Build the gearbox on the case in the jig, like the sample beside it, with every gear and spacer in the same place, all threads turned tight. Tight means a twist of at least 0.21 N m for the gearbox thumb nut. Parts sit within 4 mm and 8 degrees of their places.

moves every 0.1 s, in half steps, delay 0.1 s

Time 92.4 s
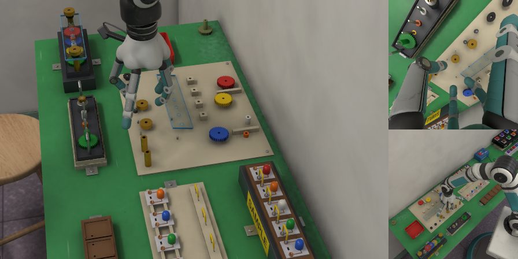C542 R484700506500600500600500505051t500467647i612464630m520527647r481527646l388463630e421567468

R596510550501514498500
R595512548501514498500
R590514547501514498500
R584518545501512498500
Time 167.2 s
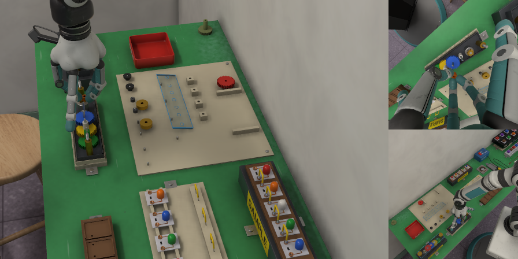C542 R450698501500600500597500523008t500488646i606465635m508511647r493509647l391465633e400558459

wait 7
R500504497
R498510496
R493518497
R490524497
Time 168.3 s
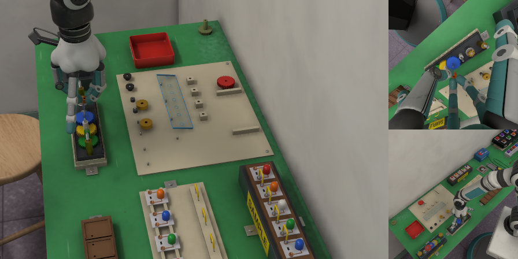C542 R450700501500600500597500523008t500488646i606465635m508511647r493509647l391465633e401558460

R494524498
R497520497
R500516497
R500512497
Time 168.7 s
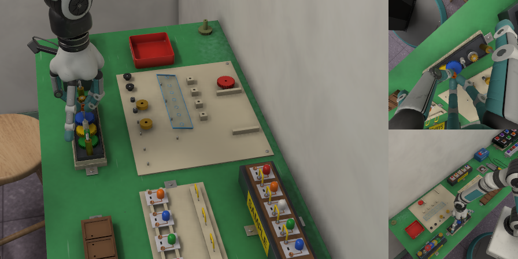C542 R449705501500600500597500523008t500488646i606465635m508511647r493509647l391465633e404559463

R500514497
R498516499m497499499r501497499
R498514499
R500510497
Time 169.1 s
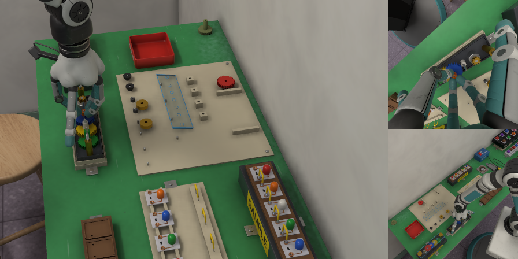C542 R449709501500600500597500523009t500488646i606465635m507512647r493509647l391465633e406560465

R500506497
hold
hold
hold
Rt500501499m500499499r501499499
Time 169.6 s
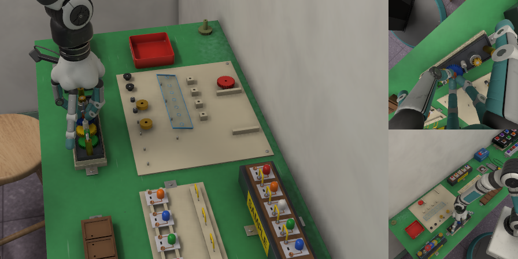C542 R449710501500600500597500523009t500488646i606465635m507512647r492509647l391465633e408561466

Rt500501500m500499500r501500500
R500498497500502500500t500499500m500501500r500501500
R500496497m500501500r499501500
R501490498t500499500m500501500
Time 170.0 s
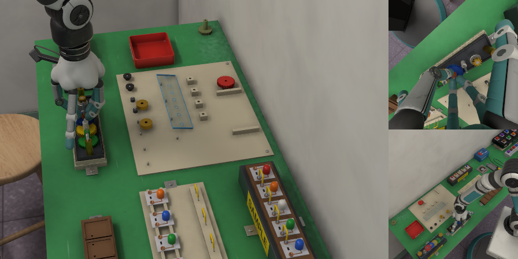C542 R449710501500600500598500522010t500487647i606465635m507512647r492509648l391465633e408561466

R501482498t500498500m501502500r499501500
R503466500t500495500m503504500r497504500
R509456502t500492500i503499497m505506500r495508500l498499498
R530456514501498498500t500490500i505499496m507508500r494510499l497499497
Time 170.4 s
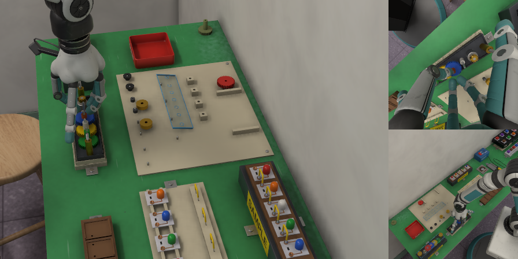C542 R450703502500600500598500522020t500482647i606465634m510516647r489513647l391465633e404559462

R553464527500494497500t500489500i505498496m508508500r494510500l497499497
R573474541500492497500t500489500i504499497m508508500r494510500l496499497
R587484548501492496500t500493500m505505500
R593492550501492493500i501500499m502503500
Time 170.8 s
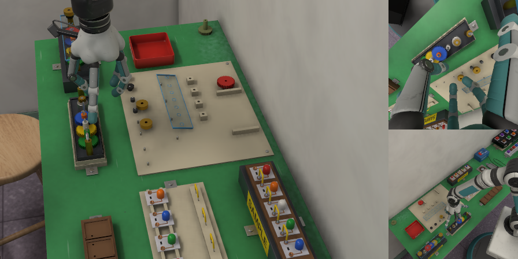C542 R462698509502600500597498526043t500470647i612464630m517524647r483523647l389464631e406560464

R595498551499490492500
R594502553500490490500
R597506552502490488500
R595508551502492488500
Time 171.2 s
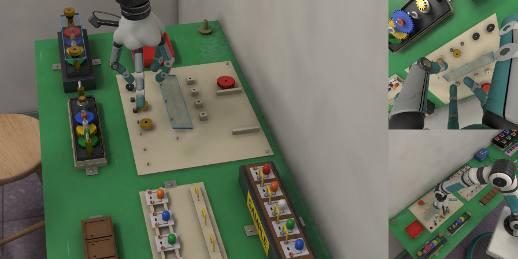C542 R483698521508600500594493533047t500469647i612464629m518526647r482526647l387464629e417567472

R593510550502492488500
R592514551503490487500
R592518551504490488500
R589520549504490488500
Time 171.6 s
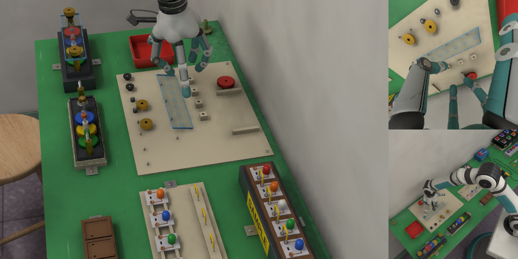C542 R504701533515599502591485539047t500469647i612464629m518526647r482526647l387464629e428577480

R584524545504492488500
R569526538503494490500
R556524530503494490500
R536522519503496490500
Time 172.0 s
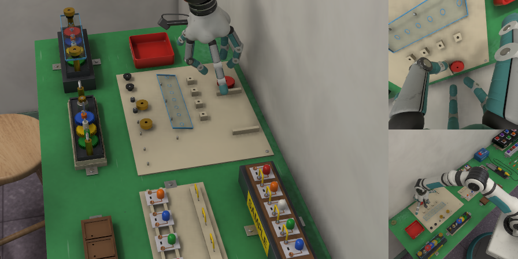C542 R521707542522597505587478544047t500469647i612464629m518526647r482526647l387464629e438589486

R521520509502498491500
R507516503
R502510501503500497500
hold
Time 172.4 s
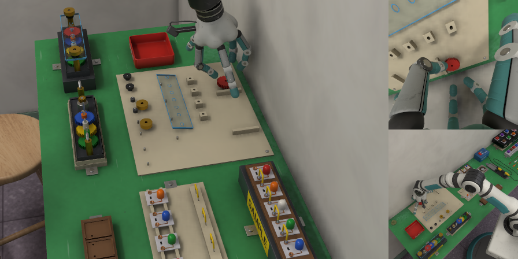C542 R525711545526596506585474545047t500469647i612464629m518526647r482526647l387464629e441595489

hold
hold
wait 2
R500502497
R500508497
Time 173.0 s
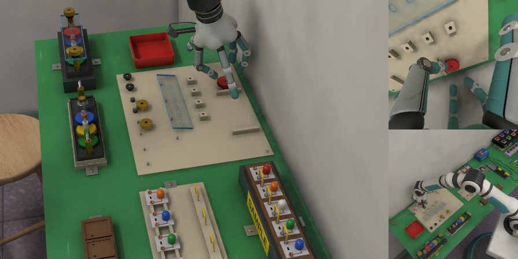C542 R525711545527596507585473545047t500469647i612464629m518526647r482526647l387464629e441595489

R500516497
R498522496
R498526496
R500524497
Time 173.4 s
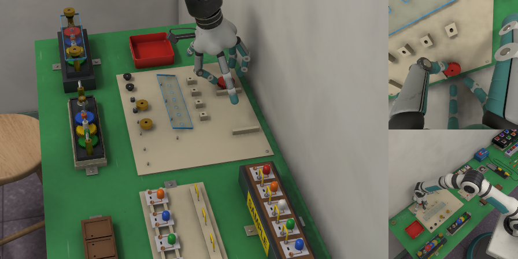C542 R525716545527596507585473545047t500469647i612464629m518526647r482526647l387464629e442597490

R500518497
R500510497
R500502497
R500500497499500502500
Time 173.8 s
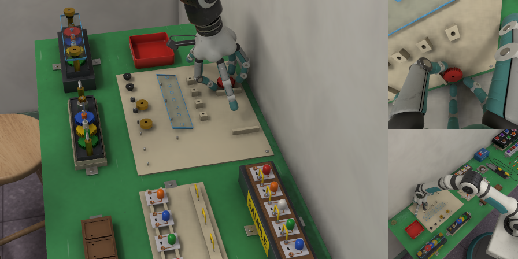C542 R525720545527596507585473545047t500469647i612464629m518526647r482526647l387464629e443599490

R497500497498500509500
R497502497497500516500
R495504496496500520500
R495502496495500522500
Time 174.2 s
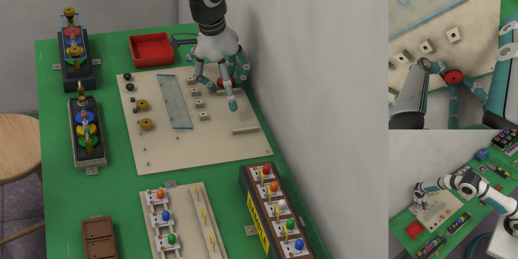C542 R525720545519598505587481545047t500469647i612464629m518526647r482526647l387464629e444601491

R493504497495500522500
R494504498495500519500
R493502497496500515500
R495500496498500512500
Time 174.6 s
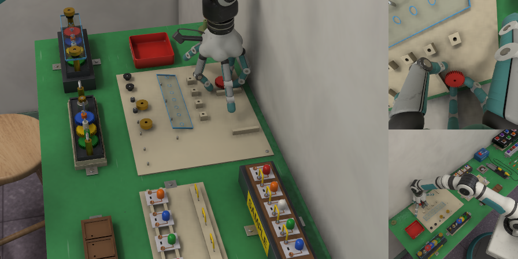C542 R523722544504600501589496545047t500469647i612464629m518526647r482526647l387464629e448608491

R500494497
R504490498
R504488498500500500500
hold
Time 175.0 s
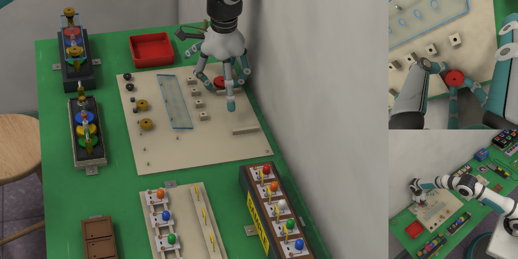C542 R523720544500600500589500546047t500469647i612464629m518526647r482526647l387464629e449611491

R500498497
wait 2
Rt500502500m499498500r501498500
Rt500505500m497496500r503495500
Rt500505500m497496500
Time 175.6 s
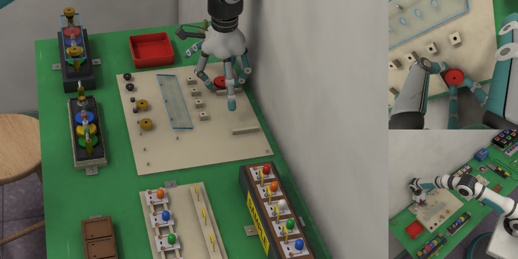C542 R523720544500600500589500546045t500470647i612464629m518525647r482525647l387464629e449611491

Rt500505500m497496500r504495500
Rt500505500m497496500r504495500
Rt500501499m499499499r501498499
Rt500504498i498501502m497497498r503496498l503501503
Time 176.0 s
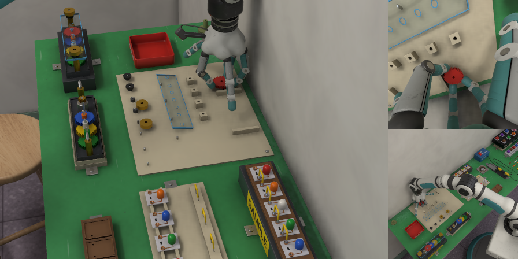C542 R523720544500600500589500546037t500474647i612464629m516522647r485521648l387464629e449611491

Rt500505497i495502505r503496497l506502505
Rt500506498i494502505m497496499
R500490497i494502505m497496498l506502505
R500482497t500505498i494502505l506502505
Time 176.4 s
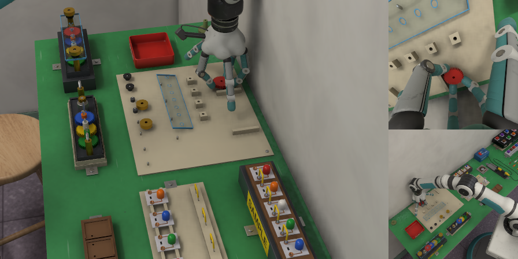C542 R523720544500600500589500546036t500475647i606466635m516521647r485521647l393466634e449611491

R497466497i494502505l506502505
R489454494
R471446485500502500500i499500501l503501502
R452446474500504500500
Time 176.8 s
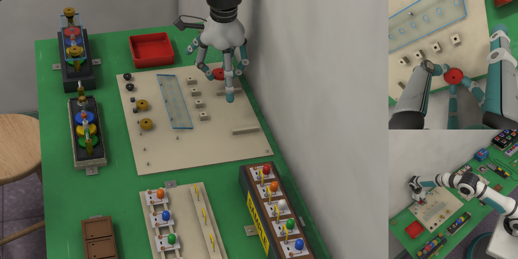C542 R522713544500600500589500545036t500475647i602467639m515521647r485520647l399467639e447607490

R431448465500504500500i502499498l501500500
R416454458500504500500l501500501
R408460454500506500500l502500501
R408466454499506502500
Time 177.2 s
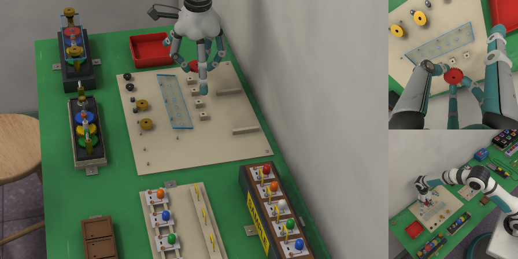C542 R506703536501600500591499542036t500475647i600467640m515521647r485520647l400468640e438588485

R407470453499506502500l500500499
R405474452500506503500r504497498l501500500
R405476452500508503500
R405478452499508502500
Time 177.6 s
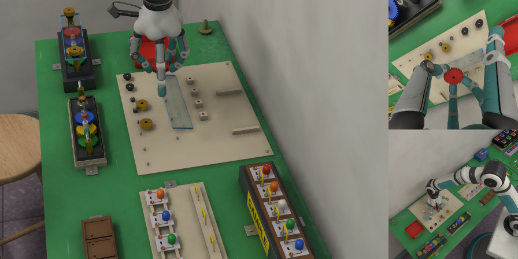C542 R486697526500600501593499538036t500475647i599468640m516521647r485521647l402468640e424573477

R405482452499506502500
R405486452499506502500
R408490454500506500500
R414494456500506500500
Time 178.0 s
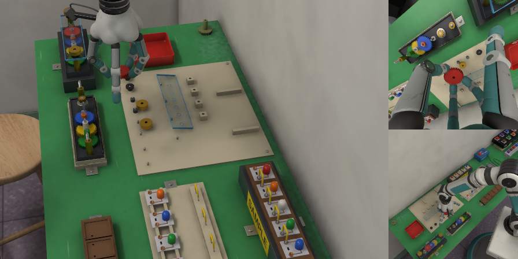C542 R465693516501600500594499533036t500475647i599468640m516521647r485521647l403468640e410562468

R428502462
R444508470500504503500
R464512478
R477514487
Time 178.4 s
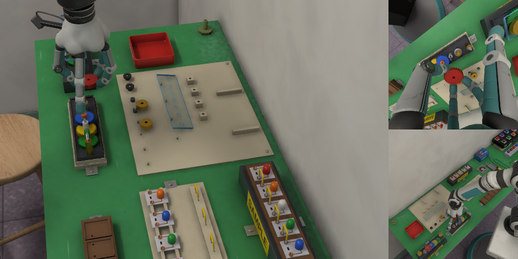C542 R451694509500600500596500530036t500475647i599468640m516521647r485521647l403468640e400558461

R488512493
R497508497r502496498
R500504497
hold
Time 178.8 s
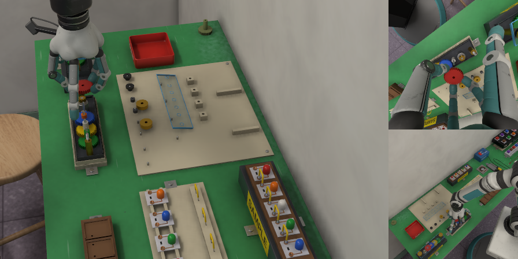C542 R449697508500600500596500530036t500475647i599468640m516521647r485521647l403468640e400558461

hold
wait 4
R498502499
R497508500
R496516502
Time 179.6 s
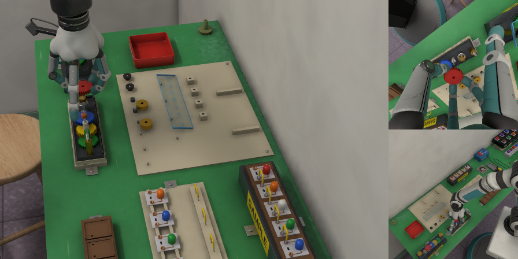C542 R449698508500600500595500530036t500475647i599468640m515521647r485520647l403468640e400558461

R495522503
R496524502
R498522499r504497499
R500516497
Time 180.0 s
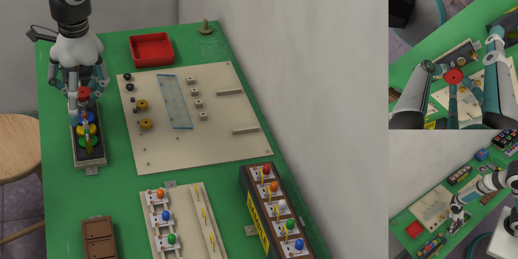C542 R448702509500600500595500530036t500475647i599468640m515521647r485520647l403468640e403559464

R498512496
R500510497
R500512497
R498518496
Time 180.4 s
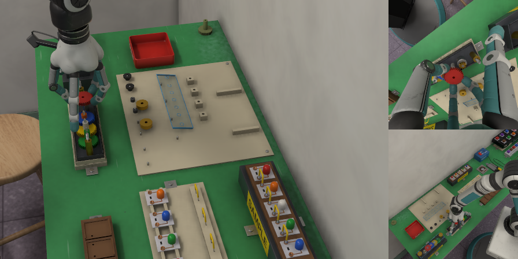C542 R448706509500600500595500530036t500475647i599468640m516521647r485521647l403468640e405560466

R497520495
R497516497
R497510497
R500504497
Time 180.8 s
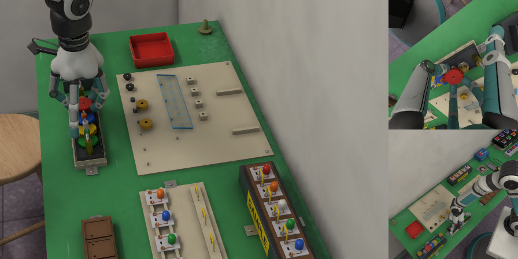C542 R447710509500600500596500530036t500475647i599468640m516521647r485521647l403468640e408562469

hold
R500498497
hold
Rt500504499i504499497m498497499r502497499
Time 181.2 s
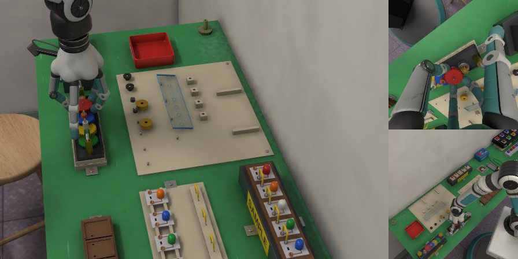C542 R447710508500600500595500530036t500475647i599468640m516521647r485521647l403468640e408562469

R500498497500502500500t500501500i501500499m499499500r501499500
Rt500499500i501500500m500501500r500501500
R500498497500502500500
Rt500499499i502499499m501501499r499501499
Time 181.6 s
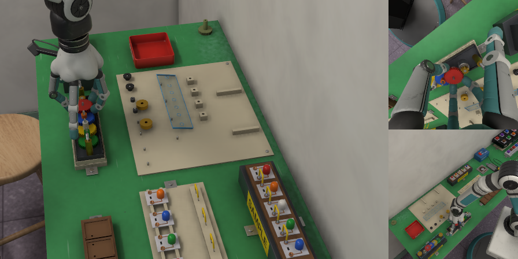C542 R447710508500600500596500529038t500473647i598468641m516522647r484522648l403468640e408562469

R500492497
R501482498t500497500m502502500r498503500
R501466498501496498500t500494500i504499497m504505500r496506500l495498497
R506456499500488500500t500491500i509497493m505508500r494508500l491497494
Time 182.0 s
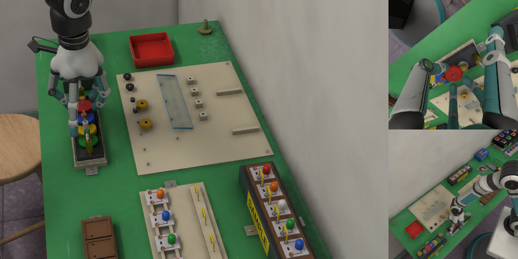C542 R448708509500600500596500529042t500471646i598468641m518524646r483524647l402468640e407561468

R515458504500470500500t500490500i508497494m506509500r494508499l489497492
R526468509500452500500i511496491m504506500l490497493
R535480511501436498500l493498494
R540488514501428498500i506498494
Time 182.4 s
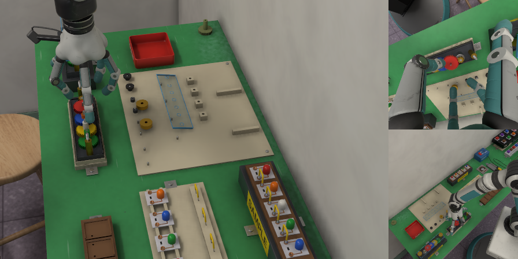C542 R452700510500600500584500553063t500461647i608465634m523532646r477532646l391464632e403559464

R541492516503426497500
R543496514504424498500i503499497l499500499
R541498513504424498500i502499498
R541500513504424498500
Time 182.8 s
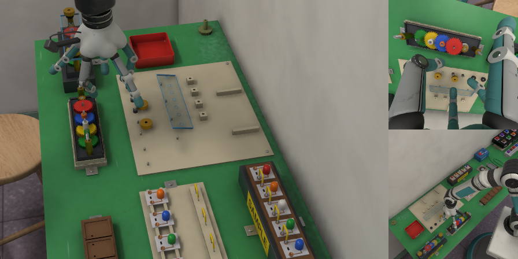C542 R461699514501600503543497590065t500460647i609464632m524533646r476532646l388464630e407561466

R541502513504424498500i504499496
R543504514506422499500
R543504514507422501500
R541506513506424502500
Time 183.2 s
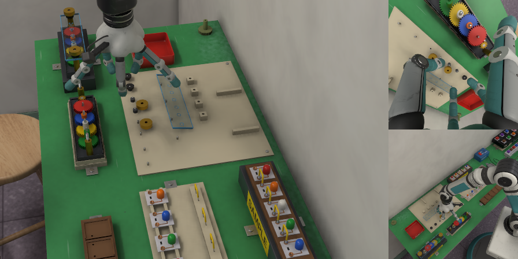C542 R470700518498600506486494599065t500460647i610464632m524533646r476532646l388464629e414564469

R543506514504424501500i503499497
R543508514504424501500
R543510514505424504500i504499496
R543510514505424504500
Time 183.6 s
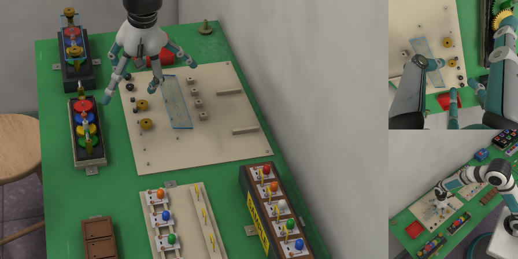C542 R479702521492599507435490575065t500460647i610464632m524533646r476532646l388464629e422569473

R544512515505424504500
R541514516502424504500
R539516516502426504500i503499497
R537516515502432504500
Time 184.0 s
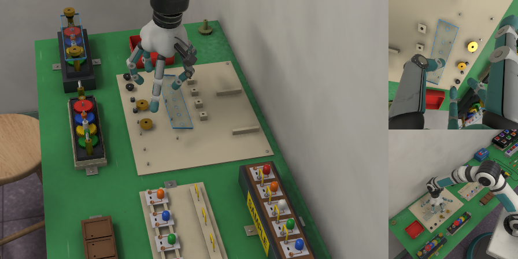C542 R489705525485599502405485528065t500460647i611464631m524533646r476532646l388464629e431578478

R532514511500442503500
R525514510500454503500
R518514507500466503500
R512514502499476502500
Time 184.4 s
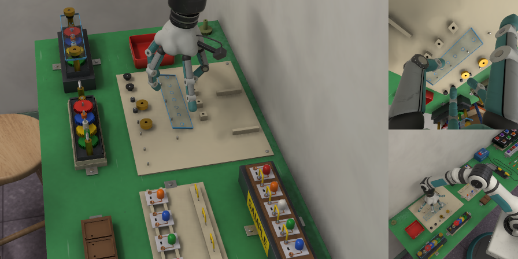C542 R495708528482598496402482488065t500460647i612464630m524533646r476532646l388464629e437586482

R506510499500488500500
R501508498
hold
hold
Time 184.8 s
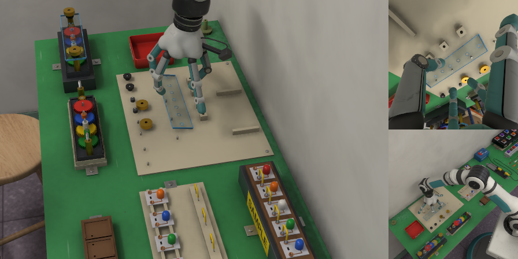C542 R496711528482598494404482480065t500460647i612464630m524533646r476532646l388464629e439589484

hold
hold
R498498499
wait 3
R500502497
R498508499
R496520499503498503500
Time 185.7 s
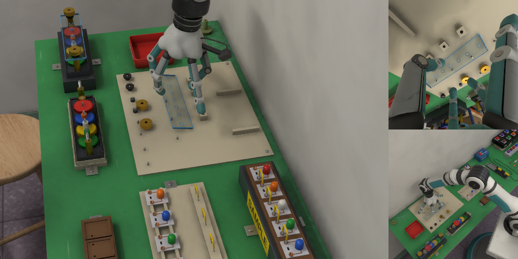C542 R496711528483598494404482481065t500460647i612464630m524533646r476532646l388464629e440590484

R494528501505496504500
R494532501504496501500
R494530501501496498500
R496522499
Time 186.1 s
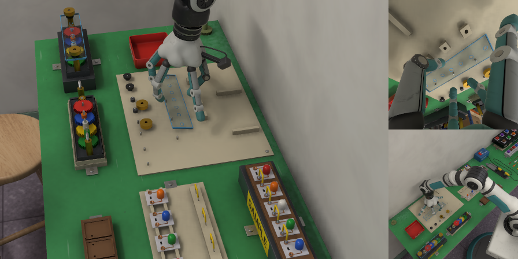C542 R495717529481598496404481478065t500460647i612464630m524533646r476532646l388464629e441592485

R500514497
R500506497
hold
Rt500498501
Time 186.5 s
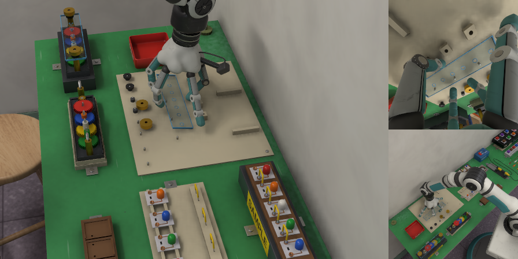C542 R495720529482598496404482477064t500462646i612464630m524533646r476532646l388464629e442594486

Rt500497501
Rt500499501i501500499m499499500r500499500
Rt500503501m497496500r502497500
hold
Rt500504500i502499498m497496500r503497500
Rt500504500m497496500r503497500
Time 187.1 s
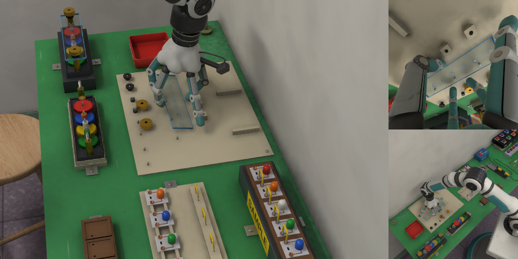C542 R495720529483598496404482477058t500464646i611464631m522530646r478530646l388464629e442594486

Rt500504500m497496500r502497500
Rt500504500m497496500r502497500
Rt500503500m497496500r502497500
Rt500498501m501500500r502497501
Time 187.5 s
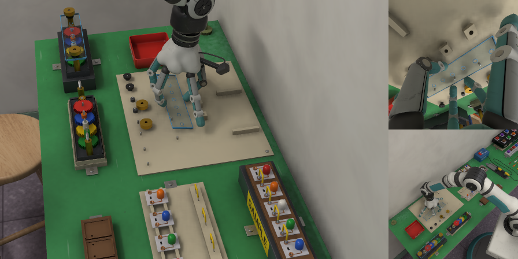C542 R495721529482598496404482477048t500469646i612464630m518526647r481527646l388464629e442594486

Rm501500500r502497501
Rr501498500
Rt500505498i500500499m496495498r503496498l501500501
Ri498501501m496494498l503501503
Ri498501502l504501503
Rt500504499i499500500l505501504
